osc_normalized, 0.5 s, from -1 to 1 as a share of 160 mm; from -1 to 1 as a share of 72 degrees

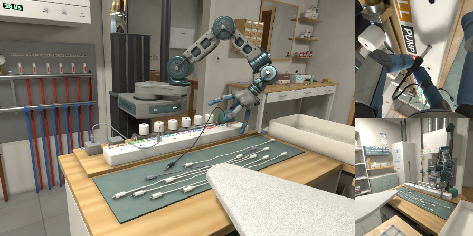R 403 231 887, -43 -45 -78, 73 -69 0, 8, tips 0 -14 157, 97 0 156, 0 13 156, -98 0 155. Base. Camera 1155 -541 1180, -80 53 -28, 54 84 4

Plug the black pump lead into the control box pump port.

[0.059, 0.053, 0.008, 0.059, -0.057, 0.000, 1.00, 0.000, 0.000, 0.000, 0.000, 0.000, 0.000, 0.000, 0.000, 0.000, 0.000, 0.000, 0.000, 0.000, 0.000, 0.000]
